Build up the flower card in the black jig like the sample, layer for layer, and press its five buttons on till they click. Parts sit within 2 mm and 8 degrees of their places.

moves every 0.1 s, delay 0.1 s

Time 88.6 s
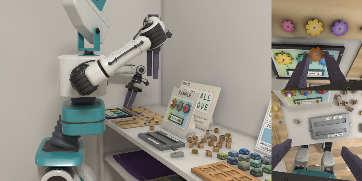C509 R522544607500600500517500401128e519496534 L484608729467592478563504422038e435542722

L488500509505485496500
L489501508505485496500
L489501509506484497500
L488500509506484497500
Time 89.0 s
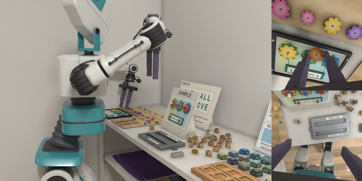C509 R522544607500600500517500401128e519496534 L479609733478596480580506440037e423538722

L488500509506485496500
L488501509506485496500
L488501509505485496500
L488500509505485496500
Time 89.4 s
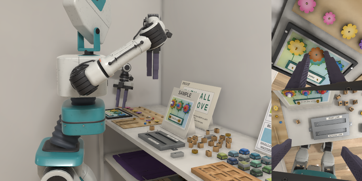C509 R522544607500600500517500401128e519496534 L474609737487598486592506462037e413533719

L488500510506484496500
L488500510506484496500
L488500510505485497500
L489501509505487497500
